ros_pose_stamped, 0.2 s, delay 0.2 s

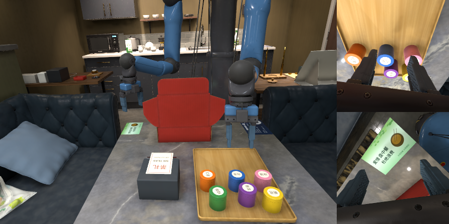R 420 -270 871, 0 0 -100, -98 17 0, 94. L 552 292 874, 19 10 -98, -33 94 3, 56. Base. Camera 1155 418 1226, -78 -51 -37, -53 85 -5
right_pose: {position: {x: 0.4203, y: -0.2702, z: 0.8714}, orientation: {x: -0.643, y: 0.766, z: 0.001, w: 0.002}}
right_gripper: {position: 0.0940}
left_pose: {position: {x: 0.5520, y: 0.2918, z: 0.8745}, orientation: {x: -0.166, y: 0.980, z: 0.034, w: 0.104}}
left_gripper: {position: 0.0556}
base: {forward: 0.0000, left: 0.0000, turn_left: 0.000}

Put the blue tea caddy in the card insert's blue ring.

right_pose: {position: {x: 0.4203, y: -0.2703, z: 0.8713}, orientation: {x: -0.643, y: 0.766, z: 0.002, w: 0.002}}
left_pose: {position: {x: 0.6006, y: 0.2992, z: 0.8580}, orientation: {x: -0.251, y: 0.960, z: 0.032, w: 0.117}}
base: {forward: 0.0001, left: 0.0001, turn_left: 0.000}
